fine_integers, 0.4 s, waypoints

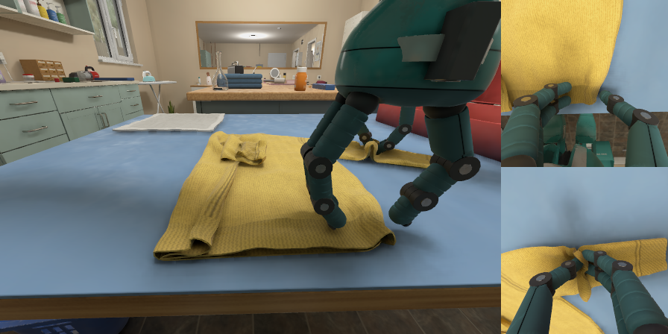R 542 -233 18, 1 -2 -100, -62 -78 1, 0, tips 0 -9 145, 12 4 147, -12 4 146. L 332 -101 28, 0 3 -100, -8 -100 -3, 41, tips 0 31 145, 12 -27 146, -12 -28 146. Base. Head 0 24. Camera 186 0 131, 91 0 -41, 0 -100 0
54240,-23334,1795,29488,-10348,292,0,0,-923,14532,1152,402,14693,-1151,448,14638,33214,-10139,2806,-31111,1274,95,4147,0,3127,14539,1151,-2694,14636,-1152,-2766,14649,0,0,0,2,4195

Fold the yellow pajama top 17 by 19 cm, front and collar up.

54203,-23383,1452,29463,-10343,248,0,0,1277,13377,1152,-1259,13836,-1152,-1152,13837,33178,-10651,3815,-31110,1275,95,4474,0,3184,14570,1152,-3073,14649,-1151,-2990,14629,5,-25,-2,-13,4177
